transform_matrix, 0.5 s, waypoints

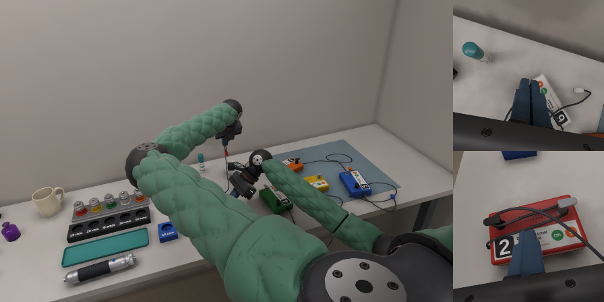R 799 235 43, -11 71 -70, 99 16 1, 0. L 1060 162 151, 44 7 -89, 8 -100 -3, 1. Camera -65 406 845, 82 -18 -54, -26 -96 -8
right matrix: -0.113 0.988 -0.109 0.799 0.687 0.156 0.710 0.235 0.718 0.005 -0.696 0.043; gripper: 0.000
left matrix: 0.894 0.081 0.441 1.060 0.058 -0.996 0.065 0.162 0.445 -0.033 -0.895 0.151; gripper: 0.001

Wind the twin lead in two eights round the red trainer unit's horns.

right matrix: -0.111 0.988 -0.111 0.798 0.696 0.157 0.700 0.235 0.709 0.000 -0.705 0.035
left matrix: 0.896 0.089 0.435 1.053 0.062 -0.995 0.075 0.276 0.440 -0.040 -0.897 0.165; gripper: 0.000
